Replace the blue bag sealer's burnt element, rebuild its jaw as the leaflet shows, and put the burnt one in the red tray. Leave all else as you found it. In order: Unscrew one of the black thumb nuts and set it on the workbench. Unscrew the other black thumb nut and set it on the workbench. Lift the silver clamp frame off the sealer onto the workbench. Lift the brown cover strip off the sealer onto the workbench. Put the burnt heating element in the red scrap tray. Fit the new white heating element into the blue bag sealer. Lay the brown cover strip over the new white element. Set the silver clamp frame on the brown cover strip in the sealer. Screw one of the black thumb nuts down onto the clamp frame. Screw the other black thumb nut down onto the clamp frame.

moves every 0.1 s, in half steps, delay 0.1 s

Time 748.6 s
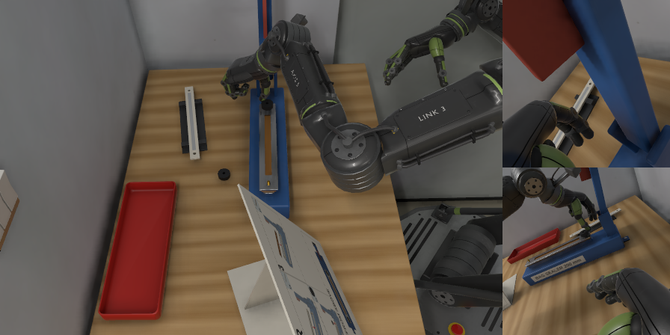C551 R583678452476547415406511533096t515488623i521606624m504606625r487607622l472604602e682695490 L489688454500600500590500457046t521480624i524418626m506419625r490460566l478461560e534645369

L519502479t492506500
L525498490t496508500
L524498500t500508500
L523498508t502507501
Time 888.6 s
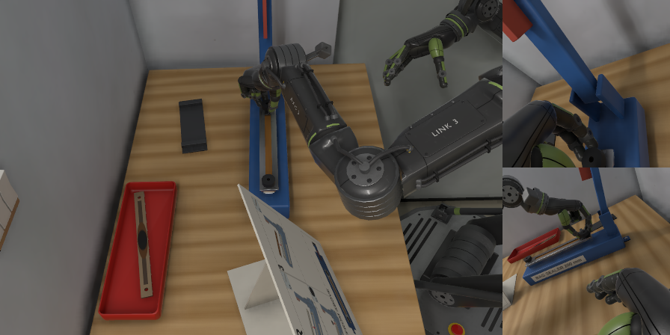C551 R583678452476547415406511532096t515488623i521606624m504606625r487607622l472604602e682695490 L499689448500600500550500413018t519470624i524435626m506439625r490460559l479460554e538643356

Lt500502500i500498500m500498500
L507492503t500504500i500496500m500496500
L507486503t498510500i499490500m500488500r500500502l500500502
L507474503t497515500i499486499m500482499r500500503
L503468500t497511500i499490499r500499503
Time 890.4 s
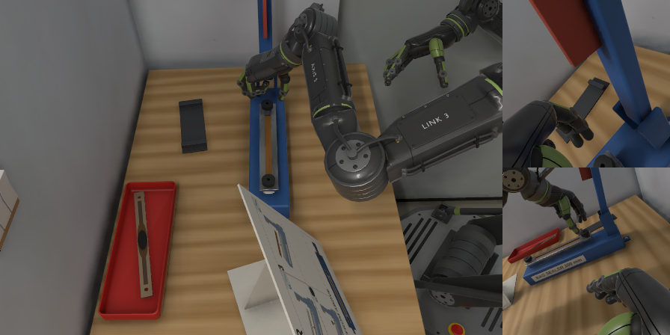C551 R583678452476547415406511532096t515488623i521606624m504606625r487607622l472604602e682695490 L500681448500600500598500482051t515486624i523420625m506420625r490460566l479461560e535646366

L503496500498438501500
L503496500498478501500
hold
hold
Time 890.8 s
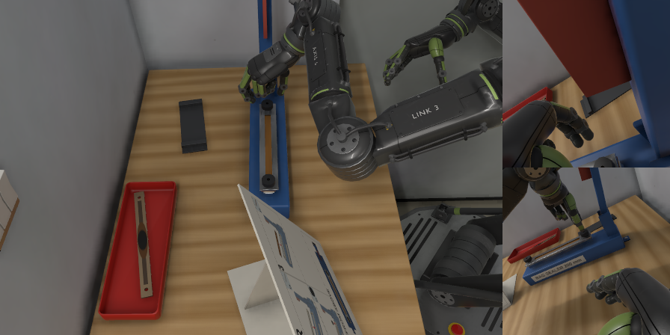C551 R583678452476547415406511532096t515488623i521606624m504606625r487607622l472604602e681695490 L499681448500600500598500520051t515486624i523420625m506420625r490460566l479461560e534650379

hold
L503500500t500499500i500501500m500501500
L503516500t500495500i500504500m500505500
L503530500
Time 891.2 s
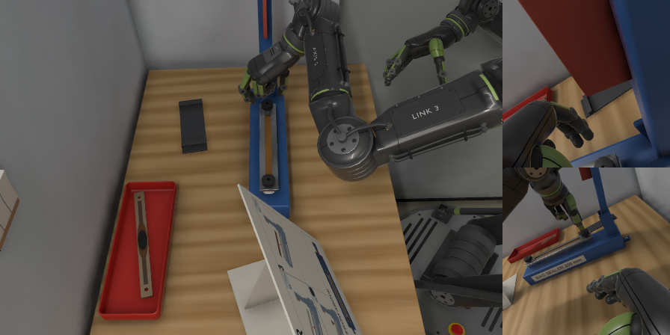C551 R583678452476547415406511532096t515488623i521606624m504606625r487607622l472604602e682695490 L499682448500600500598500519050t515486624i523421625m506421625r490460566l479461560e534650379

L503532500t500495500i500505500m500505500
L501522502t500496500i500504500m500505500
L503512500t500496500i500504500m500505500
L503506500t500496500i500504500m500505500
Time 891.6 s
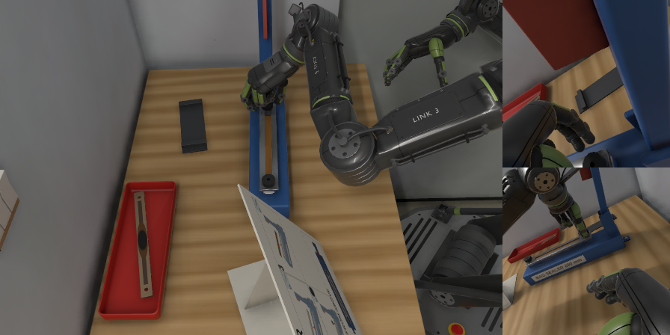C551 R583678452476547415406511532096t515488623i521606624m504606625r487607622l472604602e681695490 L499688448500600500598500519038t515480624i523426625m506427625r490460566l479461560e535653379

Lt500496500i500504500m500505500
Lt500496500i500504500m500505500
Lt500496500i500504500m500505500
Lt500495500i500504500m500505500
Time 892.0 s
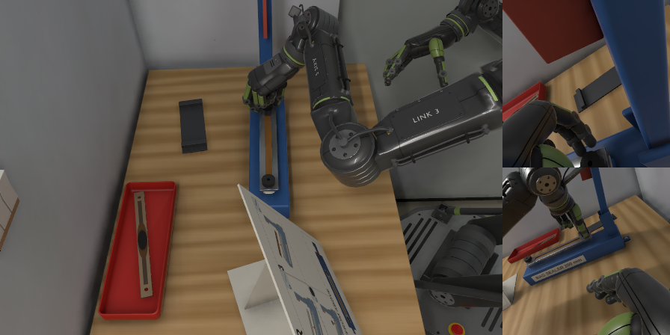C551 R583678452476547415406511532096t515488623i521606624m504606625r487607622l472604602e681695490 L499689448500600500598500519028t515476625i523431625m506434625r490460566l479461560e536653378

Lt499500500i500504500m500505500
Li500504500m500505500
Li500504500m500505500
L503498500500508500500i500504501m500499500
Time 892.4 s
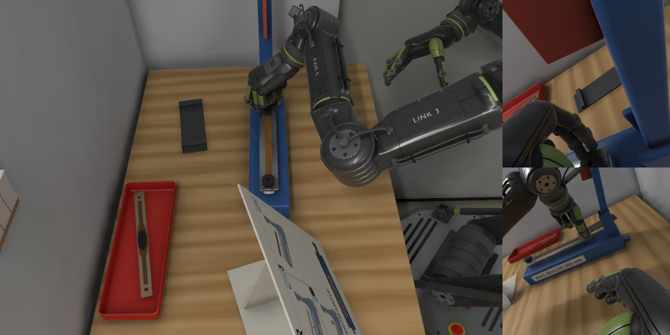C551 R583678452476547415406511532096t515488623i521606624m504606625r487607622l472604602e681695490 L499689448500600500598500519023t515476625i523436625m506438626r490460566l479461560e536653378

L503498500499546498500i500504501
L504498499499588498500i500503500
L506498498500608500500t501488498i499505498m500507498r500500499l500500499
L506498498502610499500t502477494i498509496m500513496r500500497l501500497e509458417
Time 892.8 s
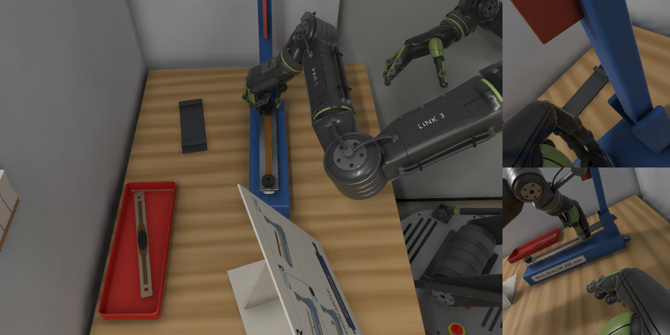C551 R583678452476547415406511532096t515488623i521606624m504606625r487607622l472604602e681695490 L499689448501600499597499476023t515476625i524438626m506437626r490460566l479461560e536651370

L504498499502604499500t503470490i498515494m500516494
L506498501502594499500t502473490i498517493r500500497e502464462
L507496503503572500500t499473490i498519493r500500497l501500497
L510496503503538500500t497474490
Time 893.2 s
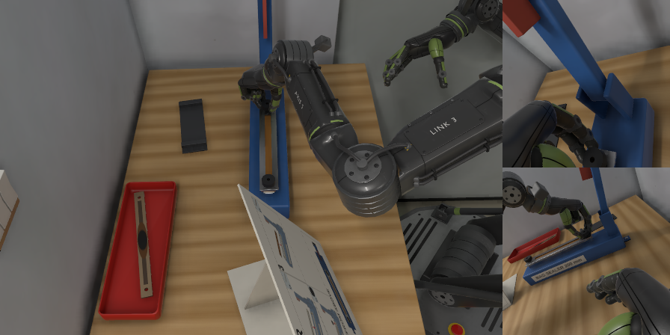C551 R583678452476547415406511532096t515488623i521606624m504606625r487607622l472604602e682695490 L499689448500600498558499418017t520471624i524436626m507442625r490460563l479461557e537643357

Lt495474490r500500497
Lr499500497l500500498
hold
L510496503t496485496i498511497m499506498r500500499
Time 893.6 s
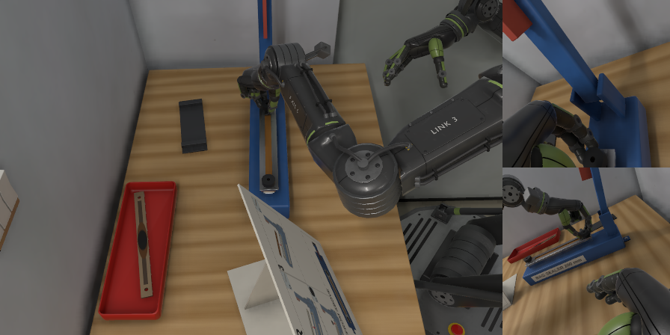C551 R583678452476547415406511532096t515488623i521606624m504606625r487607622l472604602e682695490 L498689448499600499550500413017t520471624i524436626m507443625r490460559l479461554e537641356

L510494503t500499500i500501500m500501500r501500501l500500501
Lt500502500i500498500m500498500
L510494503t500504500i500496500m501496500
L508488501t499509499i500492499m501487499r500500502l501500502
L507476503t497515500i500484499m500478499r499500503l500500503
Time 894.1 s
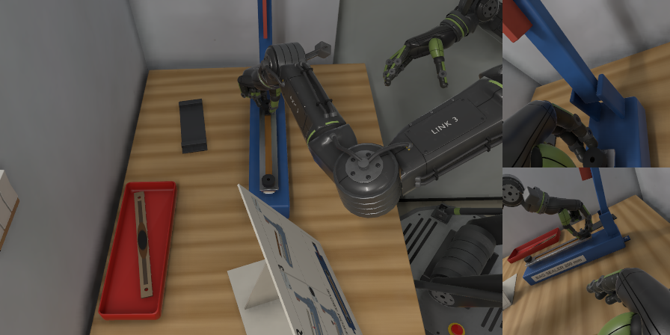C551 R583678452476547415406511532096t515488623i521606624m504606625r487607622l472604602e682695490 L499688448499600499549500413022t520473625i524433626m506439626r491460560l479461554e537641356

L504466502t496511500i500488499m500478498r499500503
L503464500t496506500i500494499m499488499r499499503l500500503
L502474499m500499500r500500502
L502486499i500501500m500504501r500500502l500500502
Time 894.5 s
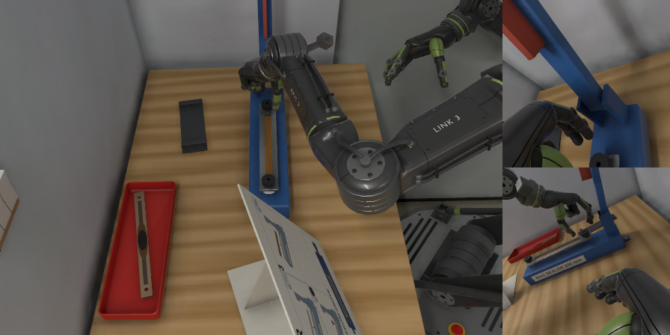C551 R583678452476547415406511532096t515488623i521606624m504606625r487607622l472604602e682695490 L500683448500600500549500413053t517486624i524420625m507416624r490460563l479461557e537640356

L503494500t499500500r500500502
hold
hold
hold
L509482486500490500500t500505500i500495500m500495500
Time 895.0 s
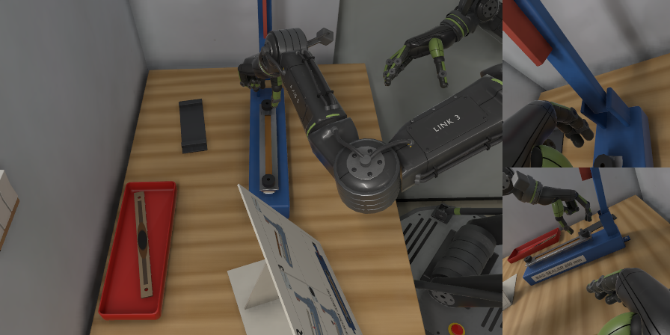C551 R583678452476547415406511532096t515488623i521606624m504606625r487607622l472604602e682695490 L499681448500600499549500413051t515486624i524420625m507420625r490460566l479461559e537639356

L519466471500478500500
L525464460500470500500
L528474453500466500500
L528480450500464500500
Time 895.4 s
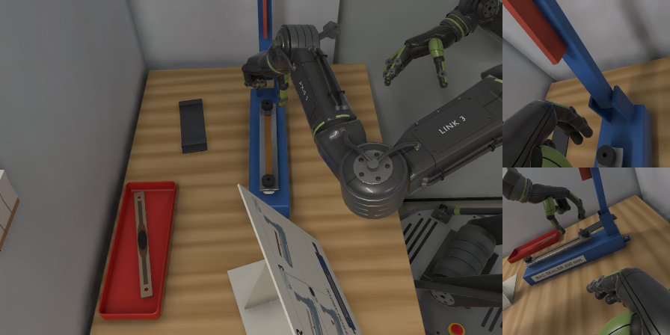C551 R583678452476547415406511532096t515488623i521606624m504606625r487607622l472604602e682695490 L502676443500600500560500420059t515490624i524416625m507416625r490460566l479461559e538636351

L528480453500464500500
L528480453499464498500
L529480452499464498500
L529478452499464498500
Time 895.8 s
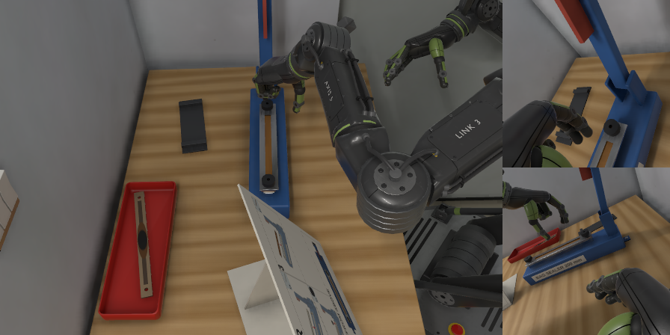C551 R583678452476547415406511532096t515488623i521606624m504606625r487607622l472604602e682695490 L508672432500600500580500440060t515491624i524416625m507416625r490460566l479461559e542631343

L528478453500464500500
L528480453500464500500
L529480452499464498500
L529480452497464500500
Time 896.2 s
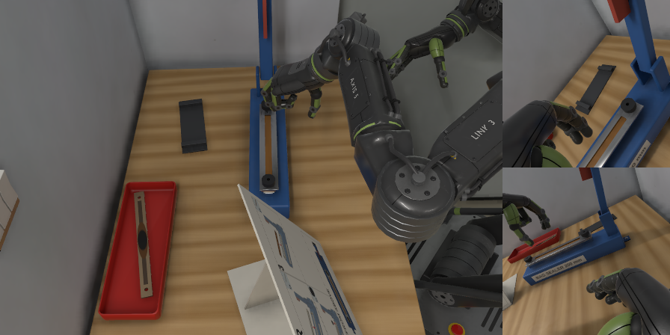C551 R583678452476547415406511532096t515488623i521606624m504606625r487607622l472604602e682695490 L514668422500600501593500463060t515491624i524416625m507416625r490460566l479461559e546626336

L529480454497464500500
L527480456500464500500
L525480457500466500500
L517488473499480498500
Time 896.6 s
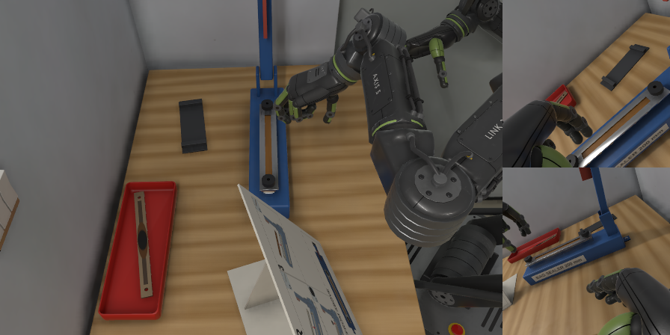C551 R583678452476547415406511532096t515488623i521606624m504606625r487607622l472604602e682695490 L520664412500600500599500490060t515491624i524416625m507416625r490460566l479461559e549622332

L506494491
hold
hold
hold
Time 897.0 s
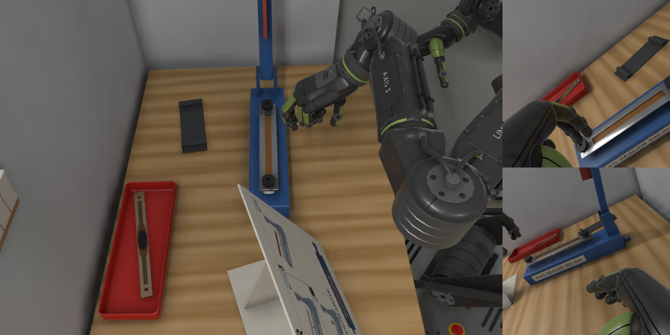C551 R583678452476547415406511532096t515488623i521606624m504606625r487607622l472604602e682695490 L522663408500600500600500499060t515491624i524416625m507416625r490460566l479461559e550620331

hold
hold
hold
hold
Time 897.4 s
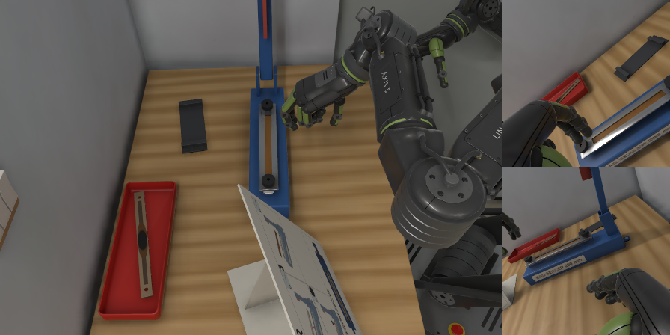C551 R583678452476547415406511532096t515488623i521606624m504606625r487607622l472604602e682695490 L522663408501600500600499499060t515491624i524416625m507416625r490460566l479461559e550620331

hold
hold
hold
hold
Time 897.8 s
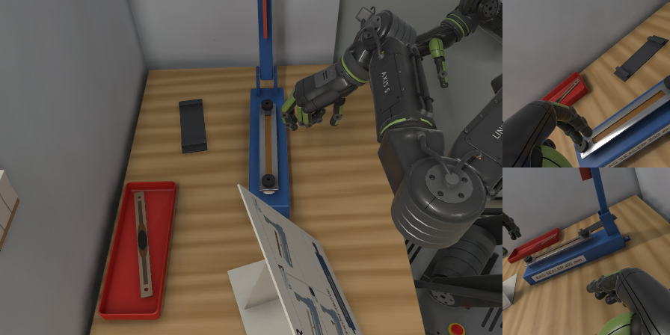C551 R583678452476547415406511532096t515488623i521606624m504606625r487607622l472604602e682695490 L522663408501600500600499499060t515491624i524416625m507416625r490460566l479461559e550620331

done
